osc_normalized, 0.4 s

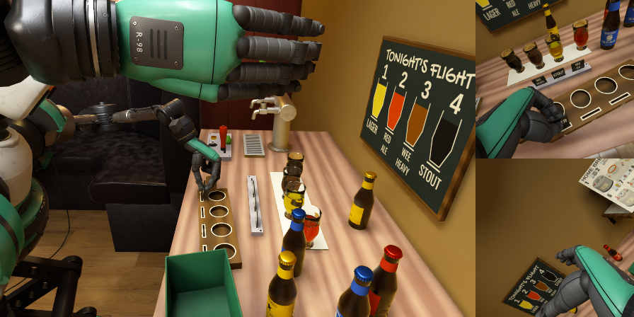R 497 -276 488, 79 61 -4, 61 -79 -6, 96, tips 15 -12 123, 21 106 124, 4 106 125, -13 107 122, -28 104 102. L 525 121 54, -17 -24 -96, -97 21 11, 0, tips 15 -38 125, 24 -53 126, 7 -52 126, -10 -41 60, -21 -41 54. Base. Camera 375 -580 509, 29 84 -46, 95 -32 3

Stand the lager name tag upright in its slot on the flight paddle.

[0.000, 0.000, 0.000, 0.000, 0.000, 0.000, -1.00, 0.000, 0.000, 0.000, 0.000, 0.000, 0.000, 0.000, 0.000, 0.000, 0.000, 0.000, 0.000, 0.000, 0.000, 0.000, -0.032, 0.009, -0.042, -0.101, -0.203, 0.002, 1.00, 0.000, 0.000, 0.000, 0.000, 0.000, 0.000, 0.000, 0.000, 0.000, 0.000, 0.000, 0.000, 0.000, 0.000, 0.000, 0.000, 0.000, 0.000]
